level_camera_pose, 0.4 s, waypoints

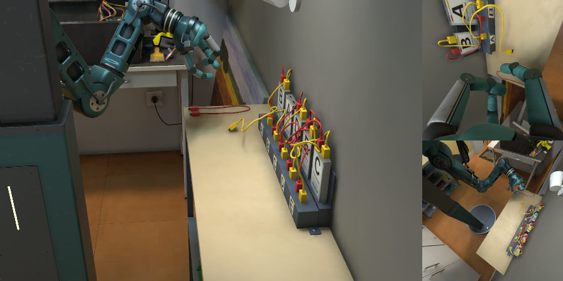R 11 492 1303, 59 81 6, -73 49 47, 28, tips 0 16 118, 22 13 152, -22 13 153. Base. Camera 688, 0 48 88, 100 0 0
R503623576559581506427549547028t500500500i500500500m500500500 B500500500

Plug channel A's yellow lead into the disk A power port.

R504639577551586501421547539029t501500500m499500500
